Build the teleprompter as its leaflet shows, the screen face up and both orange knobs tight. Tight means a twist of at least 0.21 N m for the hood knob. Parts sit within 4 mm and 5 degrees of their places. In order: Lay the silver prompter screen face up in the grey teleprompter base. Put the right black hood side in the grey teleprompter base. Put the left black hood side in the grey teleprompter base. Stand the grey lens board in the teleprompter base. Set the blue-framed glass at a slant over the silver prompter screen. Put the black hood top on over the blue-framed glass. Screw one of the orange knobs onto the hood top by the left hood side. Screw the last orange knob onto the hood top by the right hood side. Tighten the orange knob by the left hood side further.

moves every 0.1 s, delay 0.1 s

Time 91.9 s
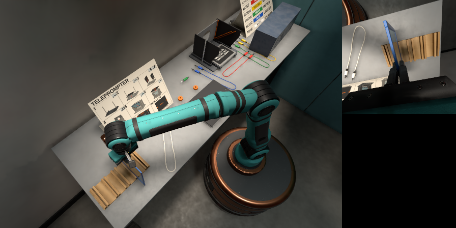C557 R453723335498600498431497428005

R502475501
R502475501
R502480501
R501488500
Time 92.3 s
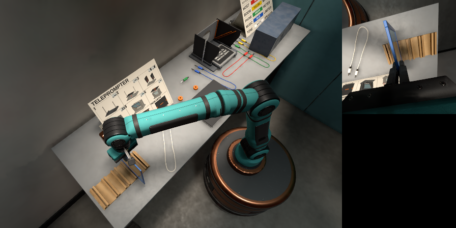C557 R453716335498600498431497428005

hold
R501497500
hold
hold
R512495508501498500500
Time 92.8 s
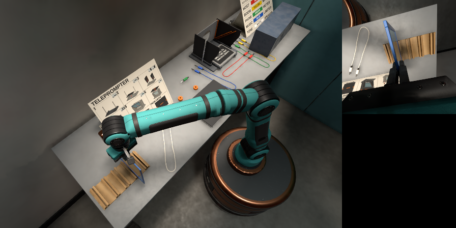C557 R453714335498600498431497428005

R524492516502496499500
R539488527503494498500
R548485535504492497500
R552484542505491496500
